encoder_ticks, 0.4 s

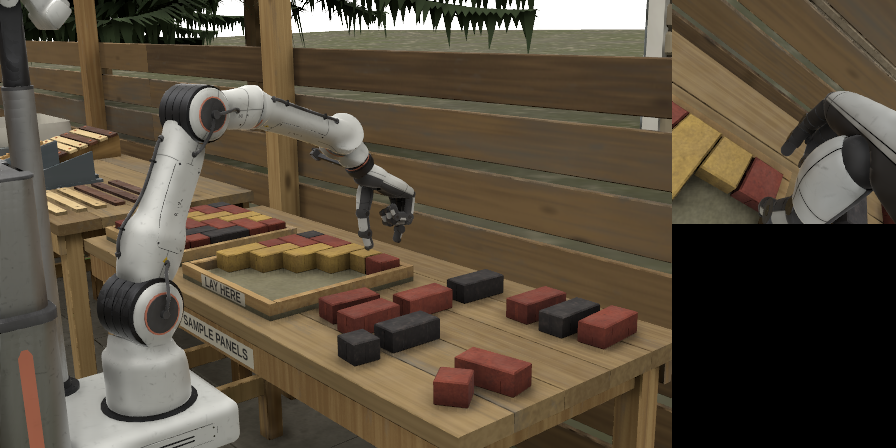R joints -14 19 90 -24 41 10, 732 158 105, 0 0 -100, 100 2 0, 41, tips 21 24 177, 21 109 178, 9 62 105, -14 57 94, -30 55 85. Torso joints 352. Base. Camera -466 -1336 630, 56 79 -25, 81 -59 -3
1890,2267,3067,1778,2519,2163,41,21,24,177,21,109,178,9,62,105,-14,57,94,-30,55,85,352,0,0,2048

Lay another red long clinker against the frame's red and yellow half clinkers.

1891,2269,3065,1777,2520,2162,41,21,23,177,21,109,178,9,62,105,-14,57,93,-30,56,84,352,3,-60,2048
